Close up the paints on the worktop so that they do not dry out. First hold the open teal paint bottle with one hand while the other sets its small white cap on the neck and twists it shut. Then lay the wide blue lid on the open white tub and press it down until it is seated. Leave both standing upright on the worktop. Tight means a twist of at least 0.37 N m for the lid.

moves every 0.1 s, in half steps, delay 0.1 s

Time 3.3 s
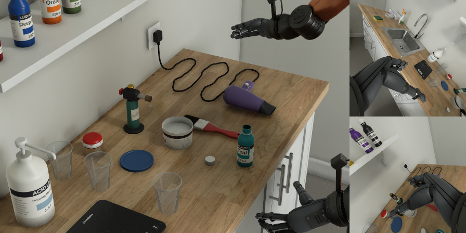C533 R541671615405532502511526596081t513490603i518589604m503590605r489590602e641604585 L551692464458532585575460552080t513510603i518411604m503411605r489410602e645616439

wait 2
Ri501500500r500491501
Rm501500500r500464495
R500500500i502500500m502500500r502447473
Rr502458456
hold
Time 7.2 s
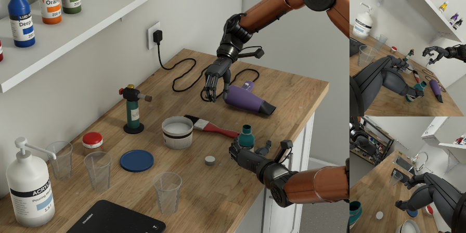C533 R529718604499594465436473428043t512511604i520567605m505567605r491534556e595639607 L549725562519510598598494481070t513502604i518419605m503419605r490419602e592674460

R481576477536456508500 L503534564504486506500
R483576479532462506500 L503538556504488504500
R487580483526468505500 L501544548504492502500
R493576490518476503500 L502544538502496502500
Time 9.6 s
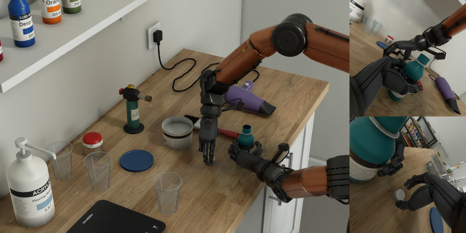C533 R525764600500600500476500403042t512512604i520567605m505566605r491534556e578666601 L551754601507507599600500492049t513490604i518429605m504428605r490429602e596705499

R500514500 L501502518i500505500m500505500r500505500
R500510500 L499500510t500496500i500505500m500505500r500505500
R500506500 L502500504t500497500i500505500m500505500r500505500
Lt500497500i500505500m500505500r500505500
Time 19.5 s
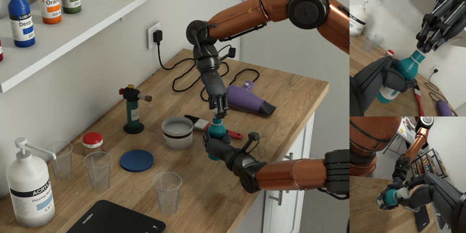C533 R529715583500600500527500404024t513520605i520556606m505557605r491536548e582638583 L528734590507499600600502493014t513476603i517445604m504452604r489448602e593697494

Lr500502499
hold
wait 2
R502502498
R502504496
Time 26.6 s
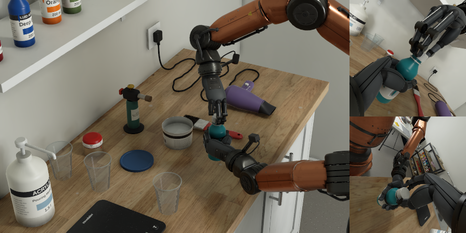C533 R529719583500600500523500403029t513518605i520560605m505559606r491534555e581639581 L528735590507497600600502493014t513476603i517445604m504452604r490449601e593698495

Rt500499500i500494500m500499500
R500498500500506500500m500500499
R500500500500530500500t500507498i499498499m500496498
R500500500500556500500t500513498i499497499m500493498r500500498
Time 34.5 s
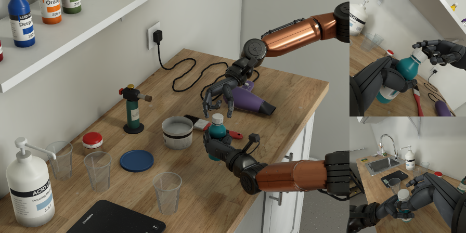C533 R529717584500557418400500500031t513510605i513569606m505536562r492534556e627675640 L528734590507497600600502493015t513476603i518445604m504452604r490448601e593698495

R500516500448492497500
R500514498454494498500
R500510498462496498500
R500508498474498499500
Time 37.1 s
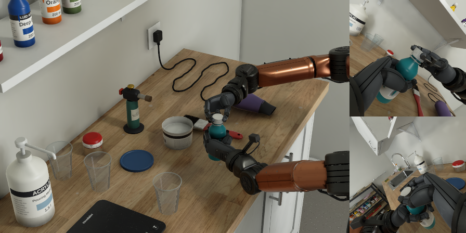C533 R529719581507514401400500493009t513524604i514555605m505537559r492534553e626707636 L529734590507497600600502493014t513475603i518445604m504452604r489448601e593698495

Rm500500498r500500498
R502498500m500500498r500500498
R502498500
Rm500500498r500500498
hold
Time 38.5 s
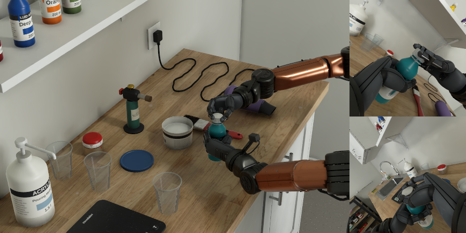C533 R528718581478514403402500522004t513528603i520550604m505538552r492536547e637706638 L528735590507498600600502493011t513474602i516446603m503454603r490451599e593698495

R502502502500540500500t504523489
R502502502502538500500t505526487i502486491
R500502502502538498500t505527486m500499500e496474506
R500502502500540498500t506530484i503486491
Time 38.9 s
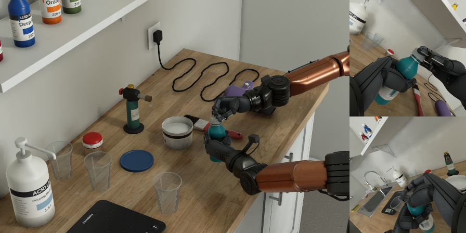C533 R528718581452514414413499549000t511531602i516536599m506538553r492536547e641703640 L528735590507497600600501493011t514473602i516445603m503454603r490451599e593698495

R500504500500540500500t506529485
R498504500500538500500t506528485i503484490e474504497
R498504502500540500500t507528485 Lt501476490r500500501
R498504502502540500500i503484489 Lt500475489i502518495r500498502
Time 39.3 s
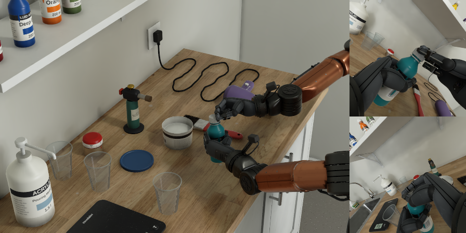C533 R528717582429514431430500572000t509535601i516536600m506538553r492536547e638700640 L528735590507497600600500493011t514472602i515444603m503454603r490452599e593698495

R498506500500540498500i503484489
R498506500500530498500 Lt499476490r500500501
Rt507521488i502491494
R494504504500504500500t507520489i502492495 Lr500503499
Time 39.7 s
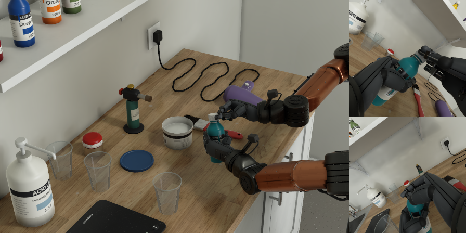C533 R528718582414514452451501587000t510542599i517529595m506538553r492536547e631706637 L528735590507498600600500493010t513472602i516443604m504455603r490450601e593698495

R496504504500502500500t507519489
Ri502491494
Rt506518489
R500498500 L500498500500500500500
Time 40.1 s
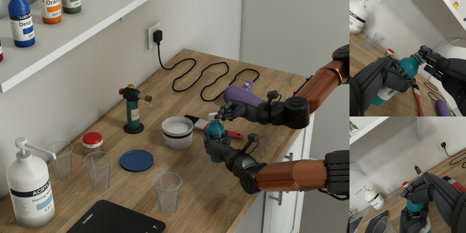C533 R528718582413514454453500588000t510544599i517529596m506538553r492536547e631706637 L528735590508498600600500492010t513472602i516443604m504455603r490452600e593698495

hold
Rt506516491
Ri502494495
Ri502495495
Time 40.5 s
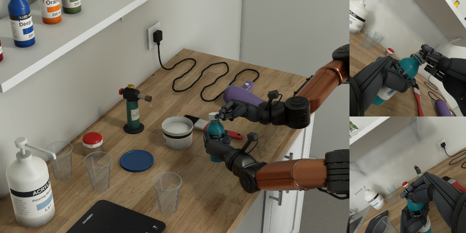C533 R528717582412514454453500588000t509546598i518526595m505538553r492536547e631706637 L528735591508498600600499492010t512472602i517443604m504455603r490452600e593698495

Rt504510495i501499498m500501498r500501499 Lm500501500
R498502502500510500500t504503500i500507503r500501498 L502498496
R498500500500526500500t503496504i499513507
R498500498500534500500t502489506i499517509m500500498r500501498
R496502498500538500500i499515507m500499501r500500501
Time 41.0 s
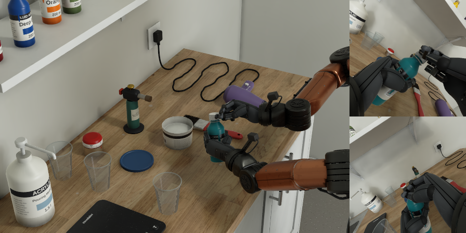C533 R528717583409514462461501592000t510544600i516531596m505539551r492537546e627709635 L528735591508499600600499492010t512472602i517443604m504454603r490452600e593698495

R496502498502540500500t502492503i499511504m500498503r500499503
R498500498502540500500t502491504i499511505m500498512r500497510
R498502496500530500500i499510504
R496502498m500500507 Lt502477491i500520494r500503499
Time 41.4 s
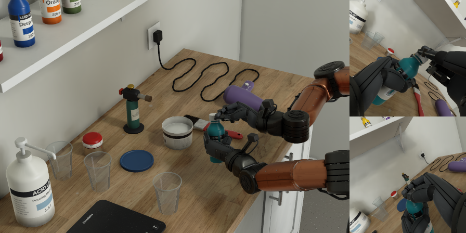C533 R528717583402514489489500599000t507538603i516539600m506537555r492535549e615717627 L528735590508498600600499492010t512472602i517444604m504454603r490452600e593698495

hold
Rt501500500i499506503
Rt501500499
Rt502513496i500500499
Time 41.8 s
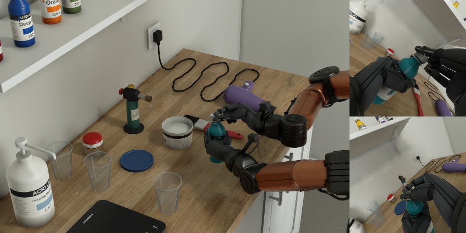C533 R528717584401514495495501600000t510532606i515546604m505537562r492534555e612719625 L528735590508498600600500492011t511473602i517445603m504454603r490452600e593698495

Rt503516495i501495497m500500499r500500499
Rt502504498i500502499
R500498500t501484501i499515502r500500501
Rt501473500i497522502m500500501r500500501
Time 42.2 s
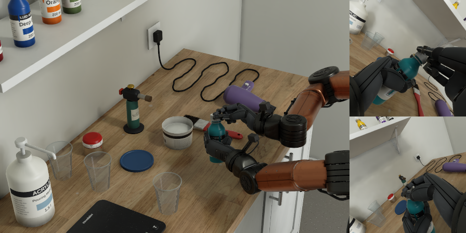C533 R528717583401514495495501600000t512538604i516547603m506537562r492534554e612719625 L528735590508498600600500492011t511473602i517445603m504454603r490452600e593698495

Rt500474500i497521502
R502498500t500484499i498511500
Ri499503500 Lt504475490i500518494r500503499
Rt500498500
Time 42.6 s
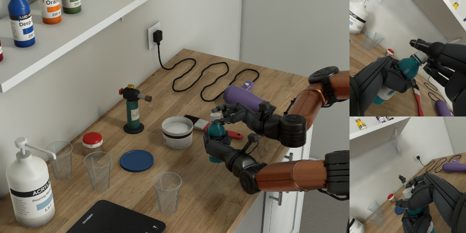C533 R528717583401514495495501600029t512511605i513569605m505537563r492534555e612719625 L528735590507498600600500493011t511473602i517445603m504454603r490452600e593698495

hold
hold
hold
R500498500500498500500
R500494502500494500500e512500507
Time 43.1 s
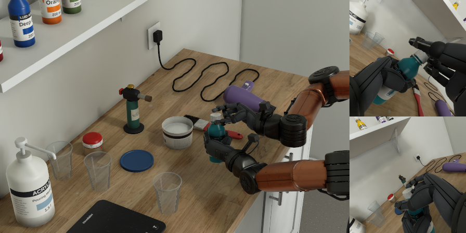C533 R528717583401514495495501600031t512509605i512569605m505537563r492534555e612719625 L528735590508498600600500492011t512473602i517446603m504454603r490453600e593698495

R502492506498486500500
R501494510496476498500
R501494514494464498500
R499494516494454498500
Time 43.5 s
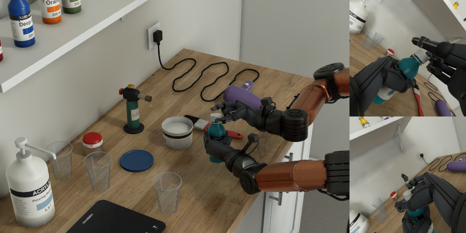C533 R527716584402515484485502599031t512509605i512569605m505537563r492534555e618716629 L528735590508498600600500492011t512473602i517446603m504454603r490453600e593698495

R499496518492448498500
R497498518490444497500e588440539
R495500516490444499500 Lt504475490i500517495m500501500r500503498
R495500514492442502500
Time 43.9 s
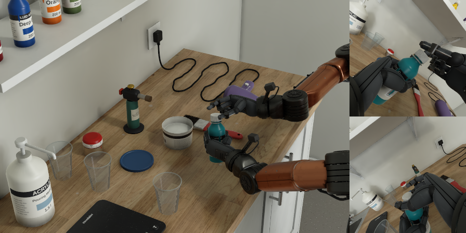C533 R527716586415514450450508586031t512509605i512569605m505537563r492534555e635704639 L528735590508498600600500492011t512473602i517446603m504454603r490453600e593698495

R493502512492442502500
R493502510492444502500
R492502508492444504500
R492504506492444506500
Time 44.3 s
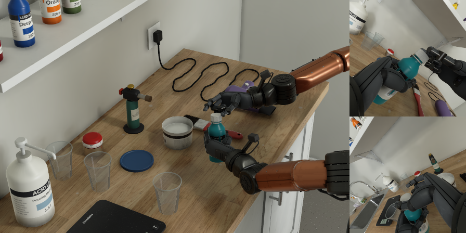C533 R527716587443509419419511558031t512509605i512569605m505537563r492534555e643699641 L528735590508498600600500492011t512473602i518445604m504454604r490454598e593698495

R494506504490444507500
R494510500490444507500
R496512498492450508500
R496512496492456508500
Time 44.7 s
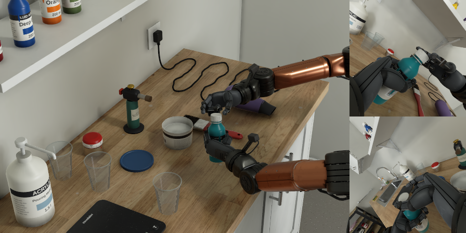C533 R526717588480501402403510520031t512509605i512569605m505537563r492534555e635707638 L528735590507498600600500493011t512473602i518445604m504454604r490454598e593698495

R498510496492468506500
R500510496494478504500
R502508496498488502500
R500504496498494500500 Lt504475490r501501500
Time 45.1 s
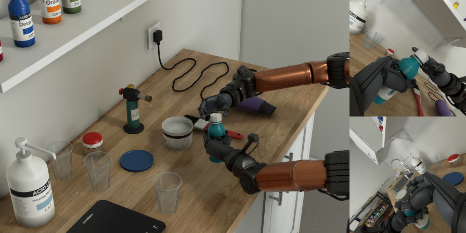C533 R526719588505495400400505495031t512509605i512569605m505537563r492534555e624711634 L528735590507498600600500493011t512473602i518445604m504454604r490454598e593698495

R500502498
hold
hold
R502498498t500501500i500499500
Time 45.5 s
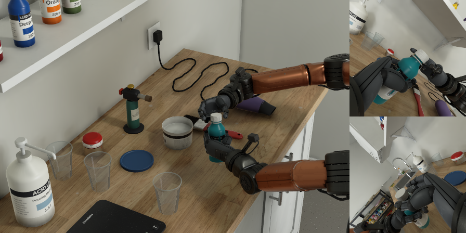C533 R526720588507494400400505492031t512509605i512569605m505537563r492534555e623711633 L528735590507498600600500492011t513473602i518445604m504454604r490453599e593698495

R504496492502500502500t500504500i500496500
R505496486504500504500t501510499i501490499m500500498r500500498
R505494482506500504500t500505500i500495500m499500500r500499500
R507494482504500504500t500504500i500495500r500500501
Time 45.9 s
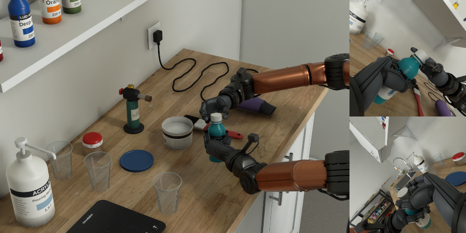C533 R527720586507496400400504492022t513515604i513563605m505537562r492534554e623711633 L528735590508498600600500492011t513473602i518445604m504454604r490453599e593698495

R505496488t500503500i500496500m500500501r500500501
R502498494502500502500t500504500
Rt500504500i500496500
R502500498500500500500t500504500i500496500
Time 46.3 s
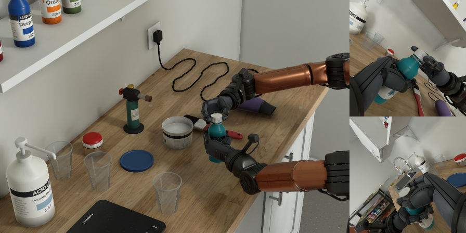C533 R527719584507498400400502493017t513519604i513559605m505537562r492534556e624711634 L528735590507498600600500493011t513473602i519446603m504454604r490453599e593698495

Rt500499500i500496500
Rt500499500i500496500
Ri500496500
Rt500511498i501492498m500500499r500500499
Rt502522494i503482493m500500497r500500497
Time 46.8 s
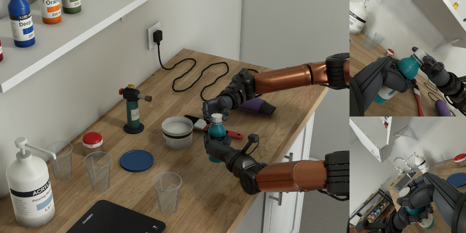C533 R527719584507498400400502493014t513519605i513555606m505537562r492534555e624711634 L528735590507497600600500493011t513473602i519446603m504454604r490453599e593698495

Rt503529489i505475488
Ri504476489m500500497
Rt501520494i503483494m500500498r500500498
R500498500500504500500t502524492i504479491m500500498r500500498
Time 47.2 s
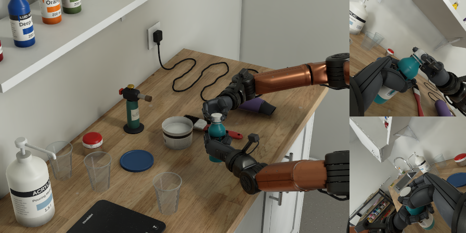C533 R527719583508498400400502492009t513523604i513552604m505538557r492534553e624711634 L528735590508498600600500492011t513473602i518446603m503454604r490453599e593698495

R502498502500516496500t502525490i504477489m500500498r500500498
R502500502500530492500t502523492i504478491m500500498r500500498
R504500502503536490500m500500498r500500498
R504500502503538490500m500500498r500501498
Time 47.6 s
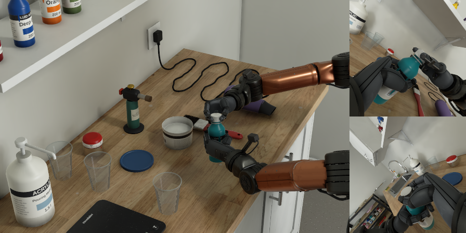C533 R527719584493498400400506507008t513524604i513552604m505538555r492534550e629711635 L528735590508498600600500492011t513473602i518445604m503454604r490453599e593698495

R502500502503540490500r500501498
R502500502503540490500t503526489i505477488m500499499
R504498502502540492500t503529487i505475486r500501499
R504500500500538492500t504532485i506473484
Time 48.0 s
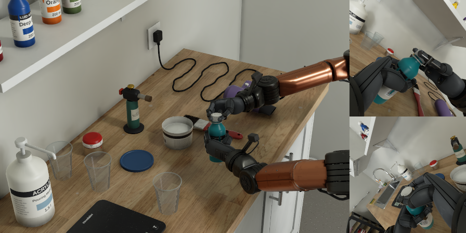C533 R527719584465501406407512535007t513525604i513549604m505539553r492535548e639708638 L529735590508498600600500492011t513474602i518446604m503454604r490453599e593698495

R504500500501538490500r500501499
R502498500503540490500i505474485
R502498500503540490500i505476486
R504498500501538490500
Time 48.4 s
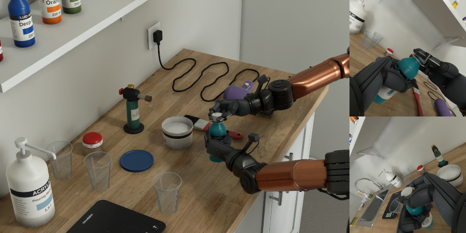C533 R526720584441506419421517559007t513524604i514548603m505540553r492536547e641704639 L529735590509498600600500491011t513474602i518446603m503454604r490453599e593698495

R504500502500526494500
hold
hold
hold
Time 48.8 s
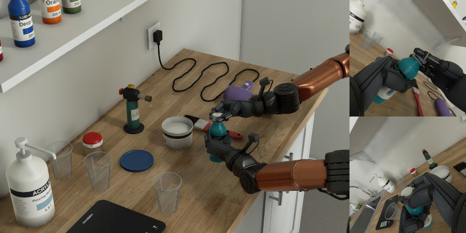C533 R526720584431508428430520569007t513524604i514548603m505540553r492536547e640703639 L529735591509498600600500491011t513474602i518447603m503454604r490453599e593698495

L500498500500500500500
hold
hold
L498498498
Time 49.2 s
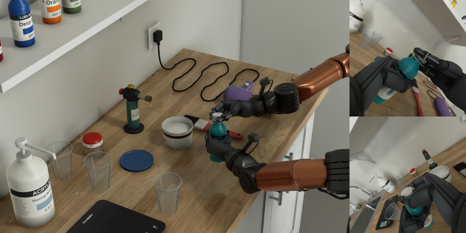C533 R526720584431508428430520569007t513524604i514548603m505540553r492536547e640703640 L529735591510498599599500490011t513474602i518447603m503454604r490453599e593698495

Lt504477491i499514495
Lt502489497i499507498r500501500
Lt500501500i500499500m500499500r500499500
Lt500502500i500497501m500497500r500497500
Lt500503500i501495501m500495500r500495500
